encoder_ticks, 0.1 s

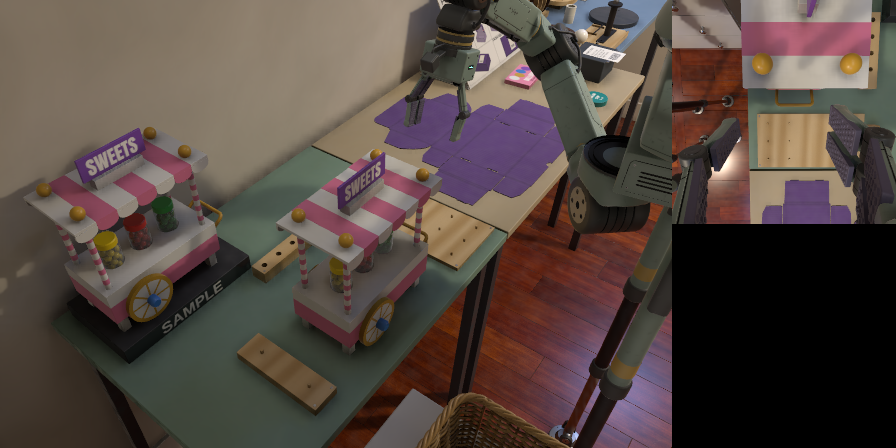R joints 58 109 -43 110 -48 107 -6, 550 66 353, 5 26 -96, 98 -18 0, 80. Torso joints 600. Base. Camera 237 963 936, 38 -65 -66, -87 -49 -3
2708,3288,1553,3303,1498,3263,1975,80,600,0,0,2048

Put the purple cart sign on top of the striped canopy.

2789,3277,1547,3330,1519,3257,1916,80,601,0,0,2048
